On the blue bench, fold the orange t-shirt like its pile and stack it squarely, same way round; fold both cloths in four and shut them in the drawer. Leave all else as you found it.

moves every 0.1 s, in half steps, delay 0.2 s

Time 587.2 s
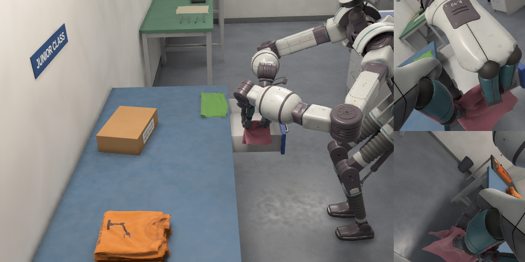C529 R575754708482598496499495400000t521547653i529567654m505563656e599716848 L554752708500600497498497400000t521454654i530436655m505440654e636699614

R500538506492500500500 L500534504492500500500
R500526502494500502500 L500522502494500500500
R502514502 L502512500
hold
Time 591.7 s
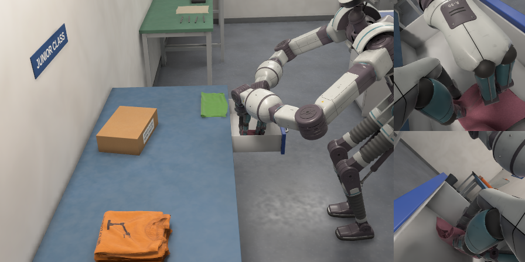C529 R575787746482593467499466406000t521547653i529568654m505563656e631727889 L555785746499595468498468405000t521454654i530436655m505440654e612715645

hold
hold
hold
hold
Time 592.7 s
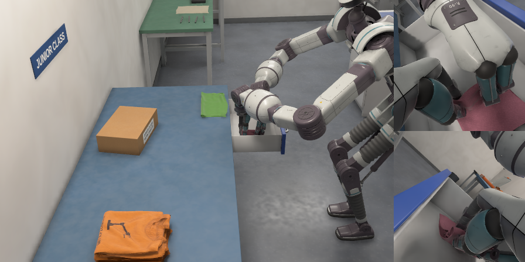C529 R575789750481593468500468405000t521547653i529568654m505563656e633727891 L555787750499595470498470405000t521454654i530436655m505440654e611716648

R500510518504500500500 L500510518504500500500
R500508516504500498500 L500510514
R500508514 L500508512502500500500
R498506510502500500500 L500506510
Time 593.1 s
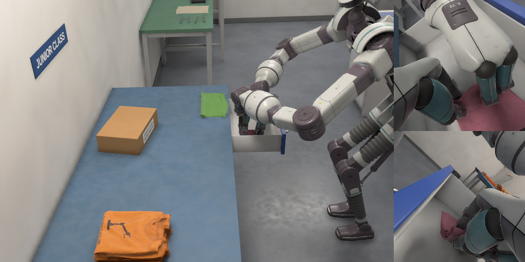C529 R575791754481594471499470404000t521547653i529568654m505563656e634726892 L555789754499596473498473404000t521454654i530436655m505440654e611718650

R500504508 L500504510502500500500
hold
hold
hold
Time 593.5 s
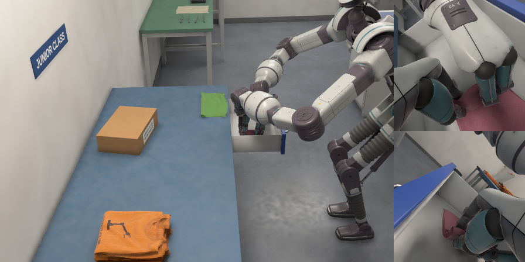C529 R575792756482594473499472404000t521547653i529568654m505563656e635725893 L555791756500597474498474403000t521454654i530436655m505440654e611720651

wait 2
R500500502t503520492i500491496m501494496 L500500502t503479492i499514494m501503497
R500498504t501503497i501503499m501508499 L500498504t501496497i500497499m500490500
R500498508t501488500i501514501m501517499 L500498506t501511500i500490499m500483501
R500498508t500484500i501515501 L500498508t500515500i500482499m500478501
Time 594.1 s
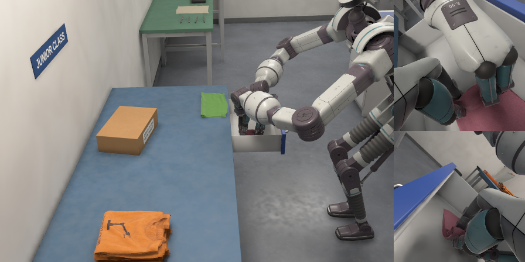C529 R575792756482594473499472404000t521548653i529569653m505565655e635725894 L555790757500597474498474403000t521453653i530435655m506437654e611720651

R500500508t500483501i500514501m500515500 L500500508t501517501i500480499m501485500
R500500506t500493500i500505500m500507500 L500498506t500508500i500488500m500492500
R500500506 L500498506t500502500i500497500m500498500
R500498506 L500498506t500499500e496494502
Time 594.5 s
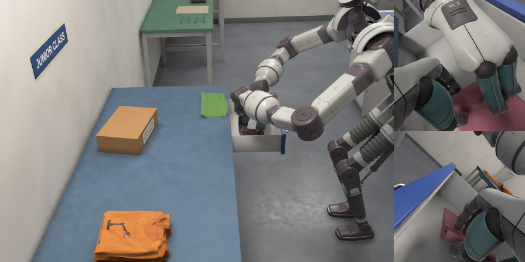C529 R575792758482594473499472404031t521532653i530584654m506583654e636725895 L555790758500597474498474403032t522469653i530415654m506417654e610720652

R500498508 L500500508
R500498508 L498500508
R500500508 L500500510
R500500510 L500498510
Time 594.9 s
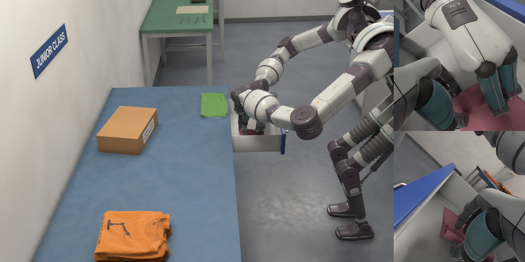C529 R575792759482594473499472404031t522532653i530584654m506583654e636724896 L555790760499597474498474403031t522468653i530416654m506417654e610719653

R500500512 L500500510
L500500506
hold
L500500500
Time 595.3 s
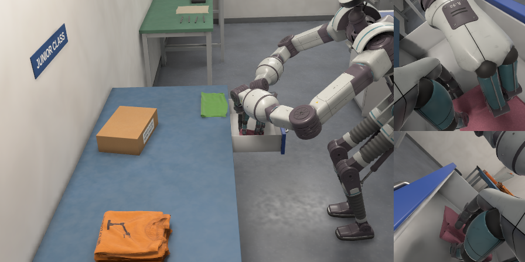C529 R575792762482594473499472404031t522532653i530584654m506583654e638724897 L555790762500597474498474403031t522468653i530416654m506417654e609720655

hold
R500498502t500497500i500502500m500503500 L500500502t500502500i500497500m500497500
R500492514t500494500i500506500m500506500 L500492514t500506500i500494500m500494500
R500482526t500491500i500509500m500509500 L500482526t500509500i500491500m500491500
R500462532506500500500t500489500i500511500m500511500 L500460532506500500500t500511500i500490500m500489500
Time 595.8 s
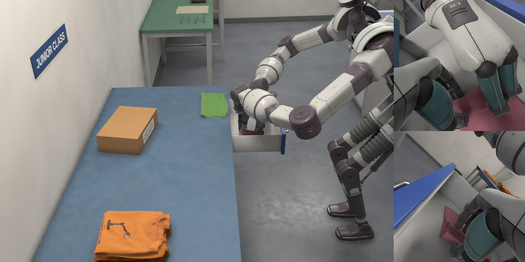C529 R575791762482594473499472404032t522532653i530584654m506584654e638723897 L555790762500597474498474403032t522468653i530416654m506416654e609720655

R500442530512500500500t500488500i500511500m500511500e492454522 L500442530510500500500t500511500i500489500m500489500
R498428522514500500500t500488500i500511500m500511500e484448518 L498430522514500500500t500512500i500489500m500489500
R498426516512500500500t500488500i500511500m500511500e484454514 L498428516514500500500t500512500i500489500m500489500
R498428516512500498500t500489500i500511500m500511500e484458510 L496428514512500500500t500512500i500489500m500489500
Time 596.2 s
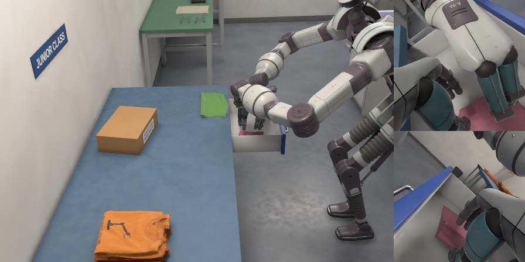C529 R575782768481596478499477403059t522518653i530598654m506598654e638715903 L555780769500598479498479402059t521481653i530403654m506402654e607717657

R496428518514500498500 L496428518512500500500t500508500
R492428522512500500500 L492428522512500500500t500504500e490478498
R490430522512500500500 L488432522512500500500e488478502
R486430524512500500500 L484432524512500500500
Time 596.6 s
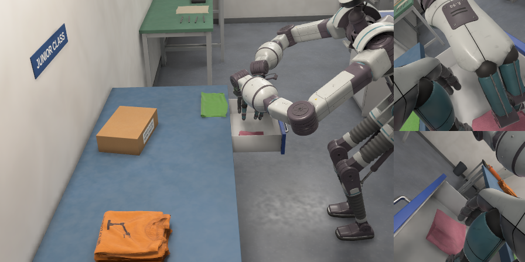C529 R575767772482597486499486401083t521506653i530610654m506610654e635706905 L554765773499599488498488401083t521494653i530390654m506390654e605714655

R482432522512500498500 L480434524512500498500
R470442526512500498500 L470442528510500498500
R460450528510500498500 L458450530510500500500
R448462528506502500500 L446464531506502500500
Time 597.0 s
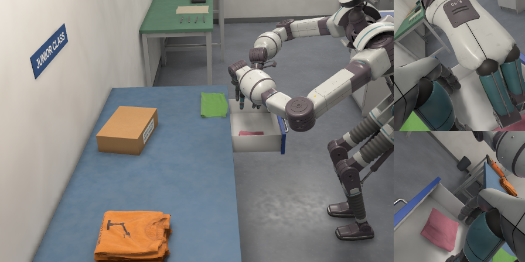C529 R572754777481598493499493400084t522506653i530610654m506610654e633700906 L551752777500600496498496400084t521494653i530390654m506390654e603711657

R438474523e482480492 L436474525
R430482519500502500500e478484486 L432482521500502500500
R428486515 L428488517
R428486513500502500500 L426488515500502502500e472476550
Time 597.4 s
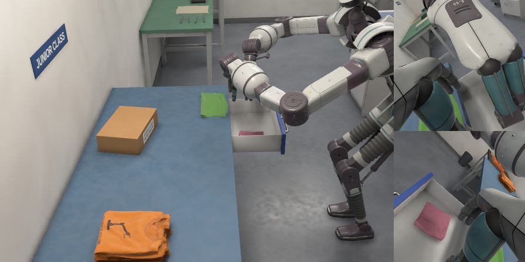C529 R562746783482598498498498400084t522506653i530610654m506610654e629695905 L541744784500600500497500400084t521494653i530390654m506390654e598708666

R428490511500504500500 L426492513500502502500e474476552
R428498511 L426496513500502502500e477480554
R428506509502504502500 L428506513500502502500e479484558
R434522507 L432524511500504502500
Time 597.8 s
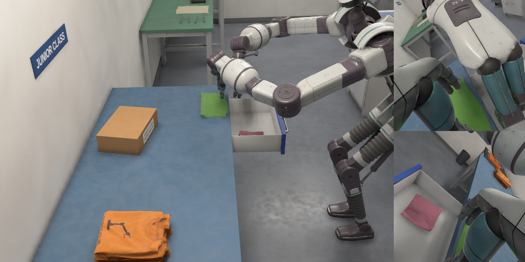C529 R547743786483598498496497400084t522506653i530610654m506610654e624693901 L525741787501600500495500400084t521494653i530390654m506390654e592703677

R440534505500504502500 L438536509500504502500
R452544502 L452546506
R460542502500504502500 L462542504498502502500
R472532502 L472534502
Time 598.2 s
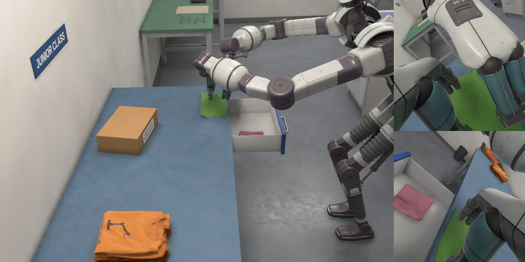C529 R533747788483598499494498400084t522506653i530610654m506610654e619696894 L511745789501600501492501400084t521494653i530390654m506390654e588702690

R482524500 L482524502
L490512500500500502500
R498504500
L500500500
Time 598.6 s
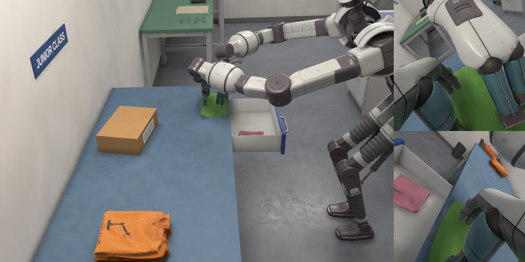C529 R526754788482598499492498400084t522506653i530610654m506610654e617699891 L505753790501600500491500400084t521494653i530390654m506390654e587702698

hold
R500500500
hold
R500502500 L500502500
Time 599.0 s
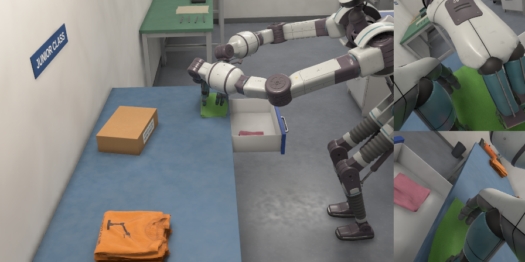C529 R526755788482598499492498400084t522506653i530610654m506610654e617699890 L504753790500600500491500400084t521494653i530390654m506390654e587702698

R500504500 L500504500
R500508500 L500508500
R500514500e500498500 L500512500
R500516500 L500516500
R500516500 L500516500
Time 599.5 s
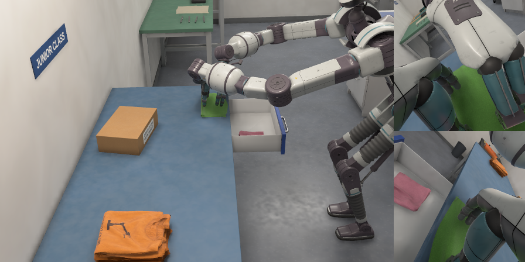C529 R526756788482598499492498400084t522506653i530610654m506610654e617700890 L504754790500600500491500400084t521494653i530390654m506390654e588703699

R500516498 L500516500
R500514500 L500514500
R500510500 L500512500
R500508500 L500508500
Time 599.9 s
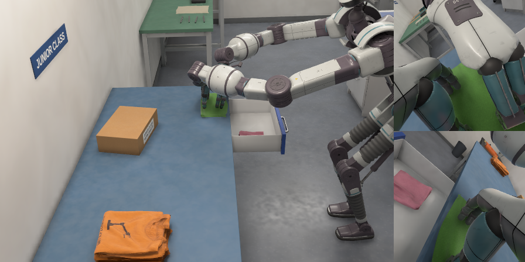C529 R526759788482598499492498400084t522506653i530610654m506610654e617700890 L504758790500600500491500400084t521494653i530390654m506390654e588704699

L500506500
R500506500
Rt500500501
hold
